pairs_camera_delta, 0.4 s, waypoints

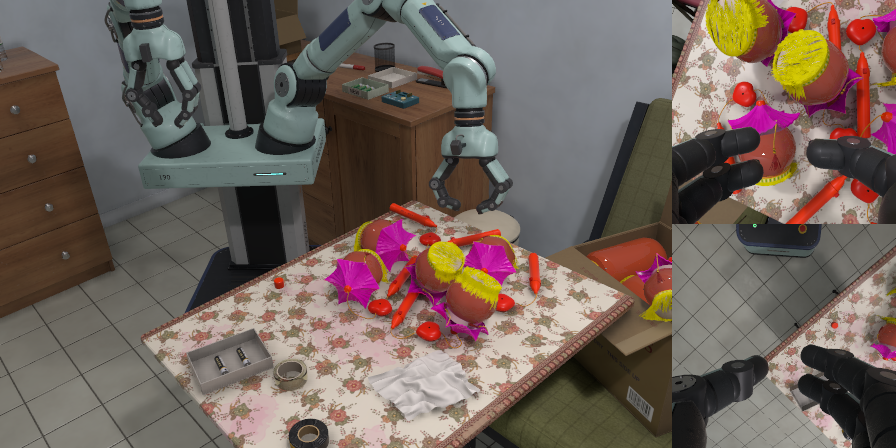R -334 -217 1285, 8 86 50, 99 -2 -13, 28, tips 0 -26 176, 15 25 178, -15 25 178. L 279 -29 1343, 5 97 24, -88 -7 46, 37, tips 0 30 159, 15 -29 160, -15 -29 160. Camera 1562, -8 -86 -50

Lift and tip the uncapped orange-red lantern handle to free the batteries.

R: position x=+0 y=+0 z=+0 rotation rx=+0.1 ry=+0.0 rz=+0.0 grip=+1 thumb thumb_x=+0 thumb_y=+0 thumb_z=+0 index index_x=+0 index_y=+0 index_z=+0 middle middle_x=+0 middle_y=+0 middle_z=+0 | L: position x=+104 y=-10 z=-10 rotation rx=-0.6 ry=+6.4 rz=+2.3 grip=+1 thumb thumb_x=+0 thumb_y=+0 thumb_z=+0 index index_x=+0 index_y=+0 index_z=+0 middle middle_x=+0 middle_y=+0 middle_z=+0
